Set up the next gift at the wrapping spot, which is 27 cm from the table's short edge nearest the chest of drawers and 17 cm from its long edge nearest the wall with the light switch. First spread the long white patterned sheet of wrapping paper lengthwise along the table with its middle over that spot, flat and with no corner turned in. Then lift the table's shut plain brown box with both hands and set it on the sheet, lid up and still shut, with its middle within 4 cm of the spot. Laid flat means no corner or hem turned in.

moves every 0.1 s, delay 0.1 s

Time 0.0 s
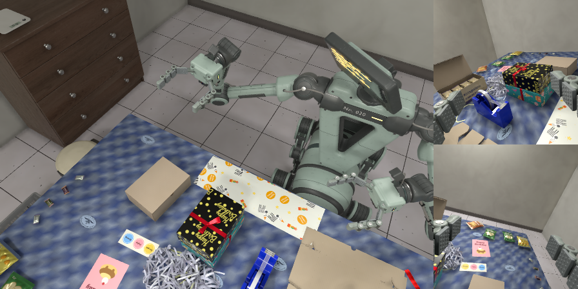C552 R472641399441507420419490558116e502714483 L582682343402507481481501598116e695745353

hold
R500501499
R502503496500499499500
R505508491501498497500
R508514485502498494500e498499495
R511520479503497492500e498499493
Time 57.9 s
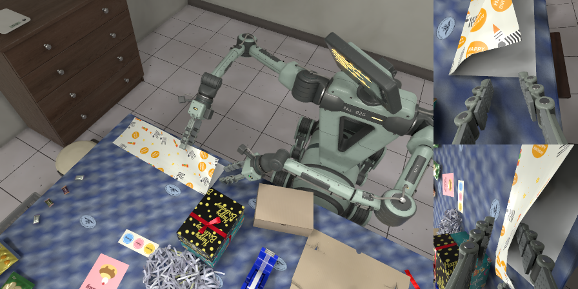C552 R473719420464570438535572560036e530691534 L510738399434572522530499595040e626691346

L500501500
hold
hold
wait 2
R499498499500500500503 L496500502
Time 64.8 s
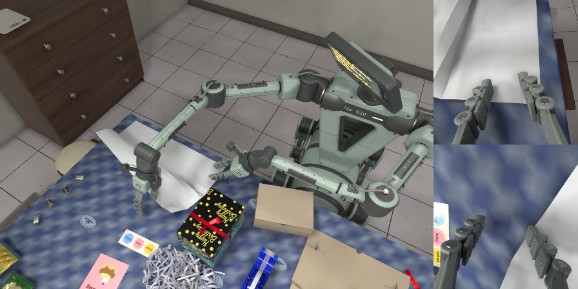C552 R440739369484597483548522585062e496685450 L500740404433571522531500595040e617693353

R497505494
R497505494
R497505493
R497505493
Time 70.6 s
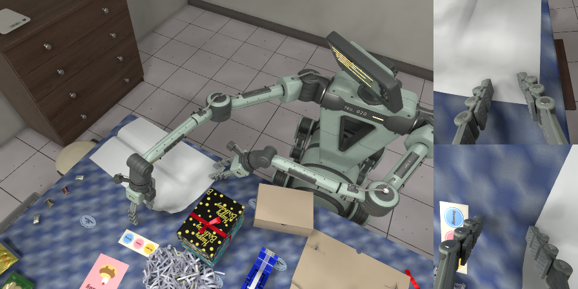C552 R437739360486598486548520585064e501685433 L500740404433571521531500595040e617694353

hold
R496514495
R496513497
R497510498
R498508501
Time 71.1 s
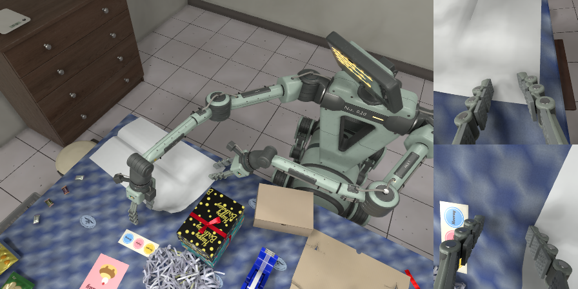C552 R438739360485598485548520585063e500685434 L500740404433571522531500595040e617694353

R499505503
R500503504
R500499504
R500496504
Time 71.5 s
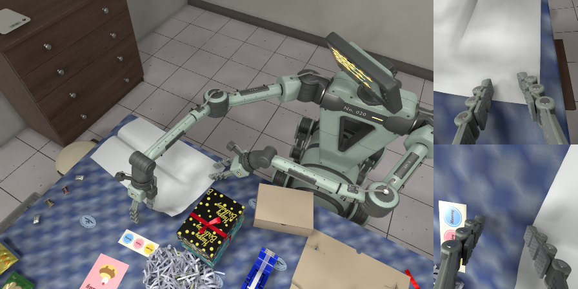C552 R438739361484597484548522585062e499685439 L500740404433571522531500595040e617693353

R499492503
R498490503
R497485504
R496480505
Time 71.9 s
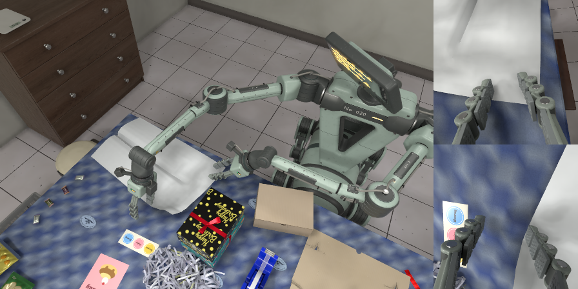C552 R438734363484597483548523585062e498684441 L500740404433571522531500595040e617693353

R495477506
R494477505
R495480504
R496484503
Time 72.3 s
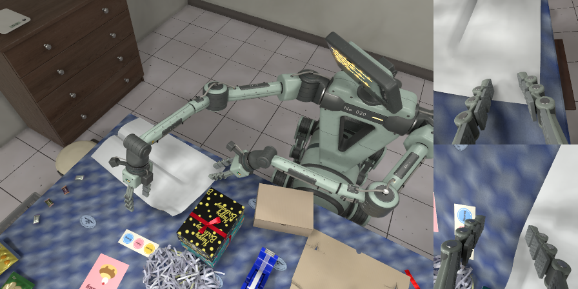C552 R436724365484597483548523585062e498679441 L500740404433571522531500595040e617693353

R497491502
hold
hold
hold
hold
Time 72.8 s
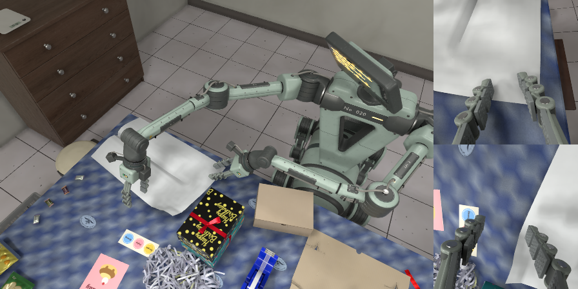C552 R435720366484597483548523585062e499677440 L500740404433571522531500595040e617693353

hold
R499503500
hold
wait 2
R497502505501500500500
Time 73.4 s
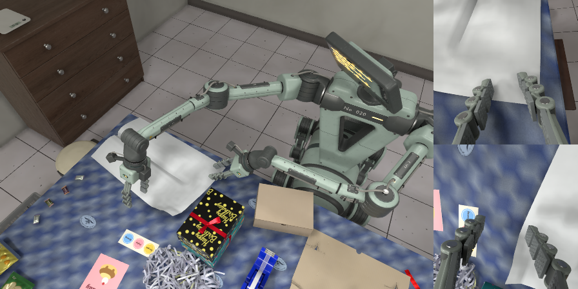C552 R435720366484597483548523585062e499677441 L500740404433571522531500595040e617693353

R494503513502500500500
R489503526503501500500
R485503536504501500500
R483503542505501500500e497497522
